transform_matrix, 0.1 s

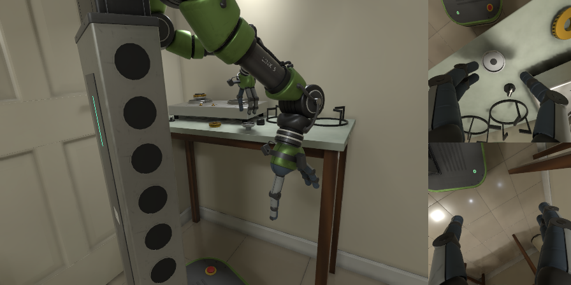R 193 -239 751, 25 0 -97, 97 0 25, 126, tips 0 -75 146, 12 74 147, -12 74 147. L 407 176 906, 0 1 -100, 22 98 1, 72, tips 0 45 146, 12 -43 147, -12 -44 147. Base. Camera -250 -578 1056, 52 81 -28, 83 -56 -6
right matrix: -0.001 0.969 0.246 0.193 1.000 0.001 -0.002 -0.239 -0.002 0.246 -0.969 0.751; gripper: 0.126; thumb: 0.000 -0.075 0.146; index: 0.012 0.074 0.147; middle: -0.012 0.074 0.147
left matrix: -0.976 0.217 -0.003 0.407 0.217 0.976 0.007 0.176 0.004 0.006 -1.000 0.906; gripper: 0.072; thumb: 0.000 0.045 0.146; index: 0.012 -0.043 0.147; middle: -0.012 -0.044 0.147
base: 0.000 0.000 0.000

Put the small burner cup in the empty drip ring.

right matrix: -0.001 0.969 0.246 0.193 1.000 0.001 -0.002 -0.238 -0.002 0.246 -0.969 0.751
left matrix: -0.976 0.216 -0.004 0.405 0.216 0.976 -0.002 0.159 0.003 -0.002 -1.000 0.899; index: 0.012 -0.044 0.147
